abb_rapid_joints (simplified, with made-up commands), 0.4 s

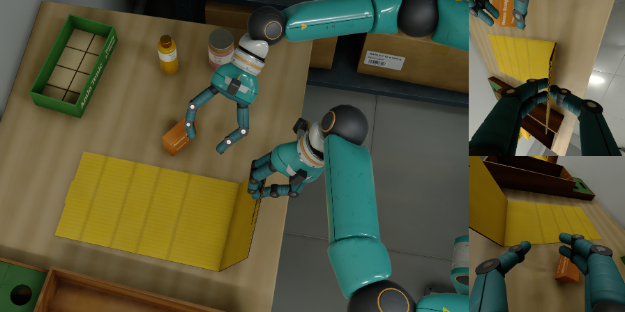R joints 82 45 -36 63 -79 57 -159, 715 -85 904, 35 77 -53, 93 -22 29, 44, tips 0 -34 146, 12 27 147, -12 27 147. L joints 122 37 -83 92 -111 90 -99, 596 18 942, 51 18 -84, -86 6 -51, 0, tips 0 11 143, 12 -3 145, -12 -3 145. Torso joints 400. Base. Camera 551 533 2180, 7 -42 -91, -98 -17 0
T_ROB_R: MoveAbsJ [81.8,44.7,-35.9,63.3,-78.6,56.7,-158.7], v10, fine, tool0;
T_ROB_R: g_MoveTo 44.0;
T_ROB_R: Set_thumb [0.0,-34.3,145.8];
T_ROB_R: Set_index [11.5,26.8,146.8];
T_ROB_R: Set_middle [-11.5,26.8,146.8];
T_ROB_L: MoveAbsJ [121.6,37.3,-83.1,92.2,-111.4,89.9,-98.8], v10, fine, tool0;
T_ROB_L: g_MoveTo 0.0;
T_ROB_L: Set_thumb [0.0,10.9,143.0];
T_ROB_L: Set_index [11.5,-2.5,144.9];
T_ROB_L: Set_middle [-11.5,-2.7,144.8];
Set_torso [400.1];
Set_base [0.0,0.0,0.0];

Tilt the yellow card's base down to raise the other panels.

T_ROB_R: MoveAbsJ [83.2,44.0,-33.5,55.1,-66.1,63.0,-123.5], v100, fine, tool0;
T_ROB_R: g_MoveTo 38.4;
T_ROB_R: Set_thumb [0.0,-29.0,146.0];
T_ROB_R: Set_index [11.5,27.4,146.7];
T_ROB_R: Set_middle [-11.5,27.4,146.7];
T_ROB_L: MoveAbsJ [117.9,36.8,-90.7,114.1,-132.0,96.8,-70.3], v300, fine, tool0;
T_ROB_L: Set_thumb [0.0,-15.7,127.1];
T_ROB_L: Set_index [11.5,19.5,131.7];
T_ROB_L: Set_middle [-11.5,19.2,131.8];
Set_base [0.1,0.1,0.0];
